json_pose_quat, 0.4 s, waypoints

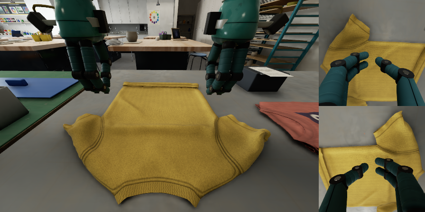R 429 -128 93, 2 0 -100, -100 1 -2, 14, tips 0 -16 145, 12 15 147, -12 15 146. L 431 135 95, 2 0 -100, 100 -1 2, 14, tips 0 16 145, 12 -15 146, -12 -15 147. Base. Head 0 35. Camera 193 0 198, 82 0 -57, 0 -100 0
{"right": {"position": [0.429, -0.128, 0.093], "rotation": [0.006, -0.703, 0.711, -0.006], "gripper": 0.014, "thumb": [0.000, -0.016, 0.145], "index": [0.012, 0.015, 0.147], "middle": [-0.012, 0.015, 0.146]}, "left": {"position": [0.431, 0.135, 0.095], "rotation": [0.007, 0.711, 0.703, 0.008], "gripper": 0.014, "thumb": [0.000, 0.016, 0.145], "index": [0.012, -0.015, 0.146], "middle": [-0.012, -0.015, 0.147]}, "base": [0.000, 0.000, 0.000], "head": [0.001, 0.611]}

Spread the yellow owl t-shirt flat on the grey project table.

{"right": {"position": [0.571, -0.140, 0.074], "rotation": [0.027, -0.703, 0.710, -0.027], "thumb": [0.000, -0.016, 0.146], "middle": [-0.012, 0.015, 0.147]}, "left": {"position": [0.576, 0.140, 0.076], "rotation": [0.026, 0.711, 0.702, 0.026], "index": [0.012, -0.015, 0.147], "middle": [-0.012, -0.015, 0.146]}}
